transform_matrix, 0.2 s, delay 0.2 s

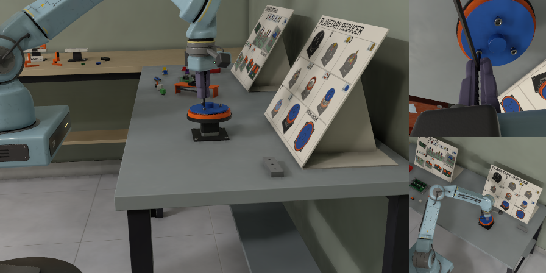R 556 -142 110, 0 0 -100, 79 62 0, 3. Camera 469 -1267 349, 8 95 -29, 100 -9 -2
matrix: -0.617 0.787 0.004 0.556 0.787 0.617 -0.004 -0.142 -0.006 0.000 -1.000 0.110; gripper: 0.003

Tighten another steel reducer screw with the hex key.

matrix: -0.993 0.119 0.006 0.557 0.119 0.993 -0.002 -0.142 -0.006 -0.001 -1.000 0.116; gripper: 0.000
